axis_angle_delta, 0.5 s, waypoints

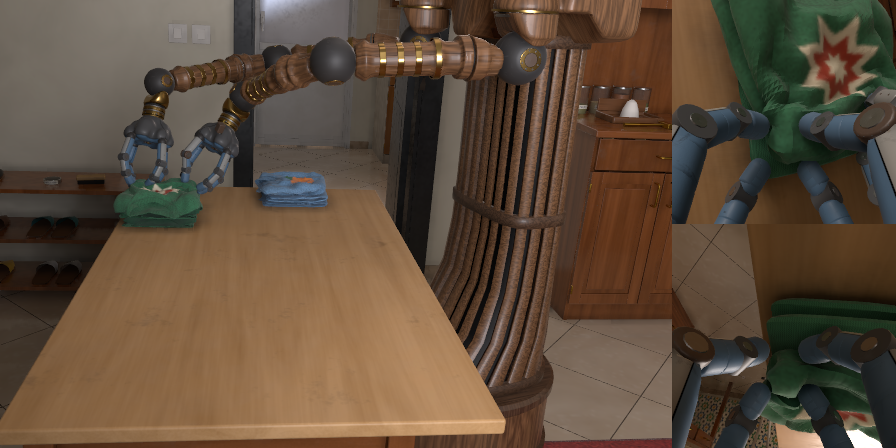R 927 -227 70, 27 41 -87, -55 81 21, 42, tips 0 -31 179, 31 0 179, 0 31 179, -31 0 179. L 790 -192 70, 56 28 -78, 70 33 63, 42, tips 0 31 179, 31 0 179, 0 -31 179, -31 0 179. Base. Camera 1128 1585 584, -37 -87 -33, -92 38 5

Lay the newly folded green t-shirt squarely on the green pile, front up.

right position: 0.3 -6.3 0.5; rotation: -0.99 0.15 -0.06 23.6; gripper: 4.2; thumb: 0.0 0.0 0.0; index: 0.0 0.0 0.0; middle: -0.1 -0.1 0.0; ring: 0.0 0.0 0.0
left position: -5.3 -5.0 0.6; rotation: -0.73 0.67 0.13 26.7; gripper: 4.2; thumb: 0.0 0.0 0.0; index: 0.0 0.0 0.0; middle: 0.0 -0.1 0.0; ring: 0.0 0.0 0.0
base: 0.0 0.0 0.0
